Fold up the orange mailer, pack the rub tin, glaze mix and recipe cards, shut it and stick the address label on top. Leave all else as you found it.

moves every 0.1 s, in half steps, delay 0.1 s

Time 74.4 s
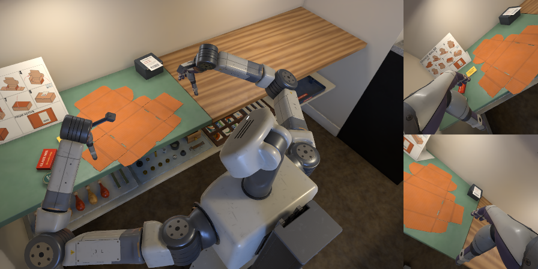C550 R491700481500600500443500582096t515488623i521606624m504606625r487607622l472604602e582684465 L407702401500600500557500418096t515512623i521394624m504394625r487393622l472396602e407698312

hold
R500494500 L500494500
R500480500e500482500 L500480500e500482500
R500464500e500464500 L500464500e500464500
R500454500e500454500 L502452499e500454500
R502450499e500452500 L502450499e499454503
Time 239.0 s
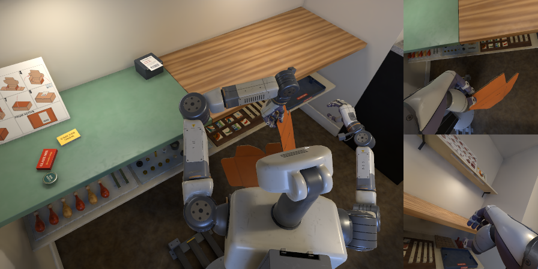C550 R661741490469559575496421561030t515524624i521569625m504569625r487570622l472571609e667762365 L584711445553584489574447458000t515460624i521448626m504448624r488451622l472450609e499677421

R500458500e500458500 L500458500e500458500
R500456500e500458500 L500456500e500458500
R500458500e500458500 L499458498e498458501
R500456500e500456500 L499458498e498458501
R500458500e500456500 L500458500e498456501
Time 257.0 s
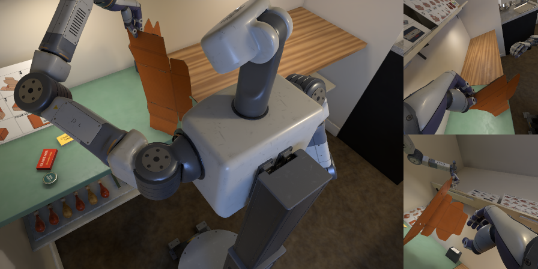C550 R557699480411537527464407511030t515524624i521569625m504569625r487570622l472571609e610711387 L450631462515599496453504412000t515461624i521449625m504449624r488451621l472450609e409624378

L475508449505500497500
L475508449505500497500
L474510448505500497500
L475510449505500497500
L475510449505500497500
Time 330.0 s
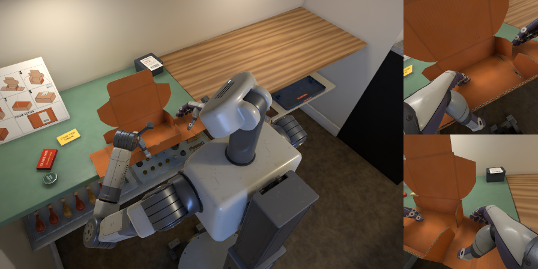C550 R487749476442572463446500584083t515497624i521595625m504595625r487596622l473596606e603740446 L445753436536593505548485414096t516508622i521395624m504394625r488393622l472397603e423741339

R498502504
hold
hold
hold
hold
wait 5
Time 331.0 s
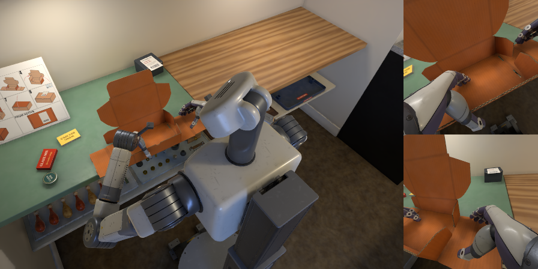C550 R489749477442572463446500584082t515498624i521595625m504595625r487596622l473596606e605739446 L445753436536593504548485414096t516508622i521395624m504394625r487393621l472397603e423741339

hold
Lr497511503
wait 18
Lr496510502
hold
hold
hold
hold
hold
hold
Lt499499500r497511503
hold
hold
hold
hold
hold
Lr497511504
hold
hold
hold
hold
hold
Lr497510502
hold
hold
hold
hold
hold
hold
hold
hold
hold
Lr496510502
hold
hold
hold
hold
hold
hold
Lr497510503
hold
hold
Lt500500501
hold
Lt500499500
Lt500498500r496510504
hold
hold
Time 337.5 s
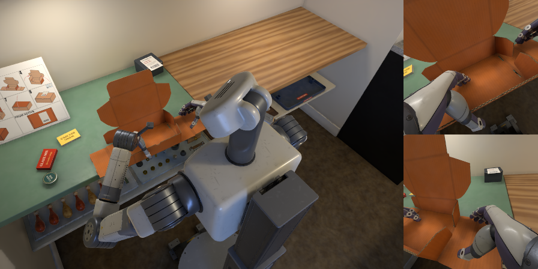C550 R489749477442572463446500584082t515498624i521595625m504595625r487596622l473596606e605739446 L445753436537593504548485414096t516509622i521395624m504394625r487393622l472397603e423741339

hold
hold
Lr497510502
hold
hold
Lr496510502
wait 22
R495502521503488505500
R491502540506478513500
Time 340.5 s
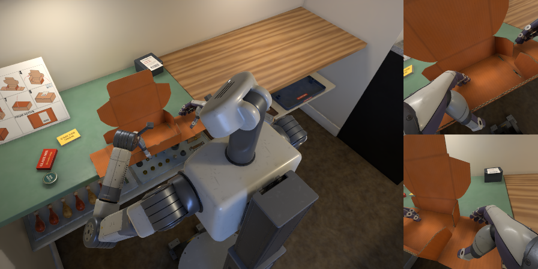C550 R489749478442572462445499584082t515498624i521595625m504595625r487596622l473596606e605739446 L445753436537593504548485414096t516508622i521395624m504394625r487393621l472397603e423741339

R491502550508472516500 Lr497510503
R492502552510472518500
R492500552510472518500
R489502548510472518500
R474506537510472518500
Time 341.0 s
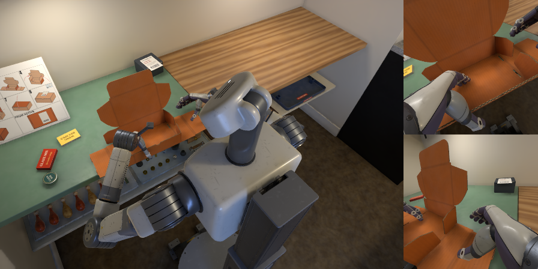C550 R487749490442567453427484566082t515498624i521595625m504595625r487596622l473596606e602736453 L445753436536593504548485414096t516508622i521395624m504394625r488393622l472397603e423741339

R458512517510474518500
R447514493507480514500
R445514477505488507500
R451512471
R460508474501500502500
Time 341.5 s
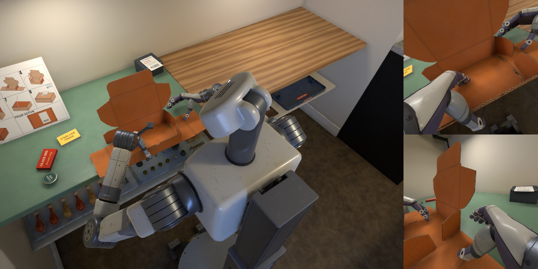C550 R476751490444563446419471551082t515498624i521595625m504595625r487596622l473596606e587739454 L445753436536593504548485414096t516508622i521395624m504394625r488393622l472397603e423741339

R465506473
R469506475500500500500
R479512480
R490520490 Lr496510502
R497518495
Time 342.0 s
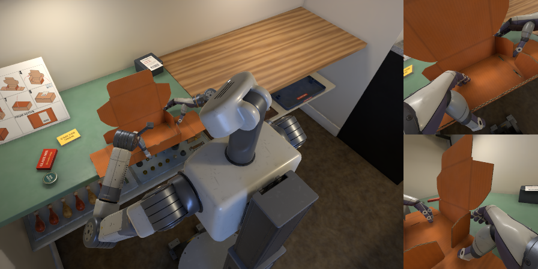C550 R469753483443563447419470551082t516499624i521595625m504595625r487596622l473596606e582742452 L445753436536593504548485414096t516508622i521395624m504394625r488393622l472397603e423741339

hold
Rt496499500
Rt495498500
Rt494498500 Lr497510503
Rt493497499
hold
Rt492497499
Rt492497499
Rt491496499
Lr497511504
Rt490496498
Lt499500500
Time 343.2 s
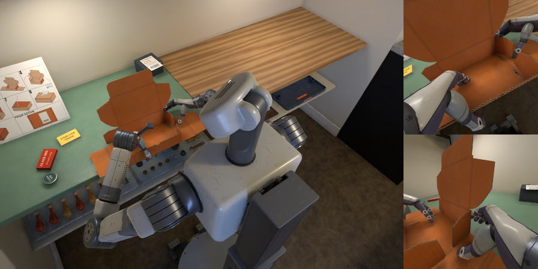C550 R468754483444563446419471551081t517500625i521595625m504595625r487596622l473596606e582742452 L445753436537593504548485414096t516508622i521395624m504394625r487393622l472397603e423741339

Rt490496498
hold
Rt489496499
Lr497511502
Rt489495498
Rt489495498
Rt488495498
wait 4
Rt488495497 Lr497512503
hold
Rt487494497
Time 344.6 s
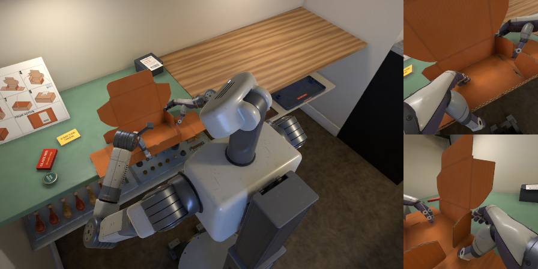C550 R468753483443563446419471551082t516499624i521595625m504595625r487596622l473596606e582742452 L445753436537593504548485414096t515509622i521395624m504394625r488393621l472397603e424741339

hold
Lt500499500
hold
hold
Rt487495498
Rt487496498
hold
Rt487497498
Lr497513503
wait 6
R501512502503494505500t495504499i500495500m500495500r500495500l500494502
R503512498506490508500t498504500
R504512495507488510500t499505500i500495500m500495500 Lt499500500
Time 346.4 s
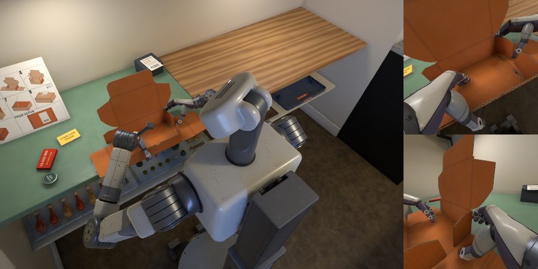C550 R469754482444562445418469549077t517501624i521592625m504593625r488593622l473593608e582742452 L445753436537593504548485414096t516508622i521395624m504394625r488393621l472397603e424741339

R504510495505486511500t498508501i500496501m500499500r500495500l500497501
R501510494505486511500t499525499i500487501m500495500
R501508494505488511500t499539493i500479499m500491499
R499504496504488509500t500534493i500481499m500491499
R501500497504488509500t498481501i500504499m500501500 Lr496512503
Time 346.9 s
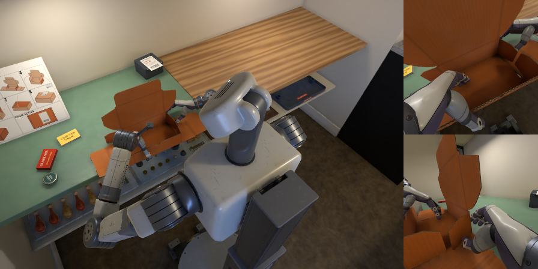C550 R470754481445559442417460538034t517533622i521580626m504584625r488587622l473588609e580744450 L445753436537593504548485413096t515508622i521395624m504394625r488395622l472397603e423741339

Rt498467504i500511499m500506500r500501500l500502500 Lr496510503
Rt498468503i500512499 Lt501500500r495510503
Rt499486500i500505500m500502500 Lr495509503
Rt497490500i500500501
R497502502t497490499 L497502502500500500500r495509502
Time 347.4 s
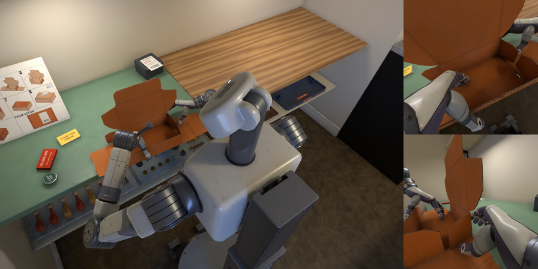C550 R470753480445558440417456534063t517511625i521590625m504588625r488588622l472590609e578744450 L445753436537593504548485413096t515508622i521395624m504394625r488395622l472397603e423741339

Rt496490499i500498500 Lt502500501r495508502
Rt495490499
Rt495491499 L501504502r498499500
R503506501 Lt501498500r498497499
Rt495491499 Lr499496499
